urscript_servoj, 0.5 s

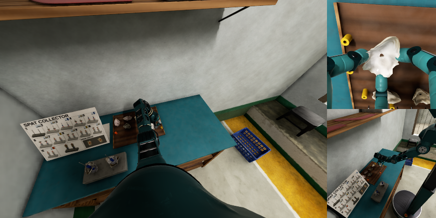R joints -11 41 51 -37 -107 -69, 574 30 79, 4 0 -100, 27 96 1, 41, tips 0 -29 152, 26 15 152, -24 14 152. Torso joints 775. Base. Camera 106 -7 826, 64 -6 -77, -10 -100 0
servoj([-0.1912, 0.7199, 0.8855, -0.6493, -1.8608, -1.2031])
rq_move(185)
set_thumb([0.000, -0.029, 0.152])
set_index([0.026, 0.015, 0.152])
set_middle([-0.024, 0.014, 0.152])
set_torso([0.775])
set_base([0.000, 0.000, 0.0000])

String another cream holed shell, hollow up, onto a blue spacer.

servoj([-0.2438, 0.6016, 1.1984, -0.7082, -1.9255, -1.4083])
rq_move(210)
set_thumb([0.000, -0.022, 0.150])
set_index([0.018, 0.011, 0.150])
set_middle([-0.016, 0.009, 0.149])
set_base([0.000, 0.000, -0.0001])
